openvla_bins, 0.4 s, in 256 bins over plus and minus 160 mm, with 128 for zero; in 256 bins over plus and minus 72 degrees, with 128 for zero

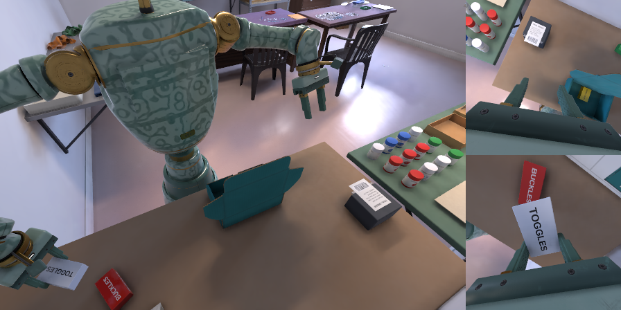R -457 293 538, 3 70 71, -20 70 -68, 54. L 268 -143 690, 31 87 39, -81 45 -37, 59. Base. Camera 723, -2 -69 -72

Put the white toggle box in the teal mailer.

163 94 122 129 134 134 86 128 128 128 128 128 128 136 128 128 128
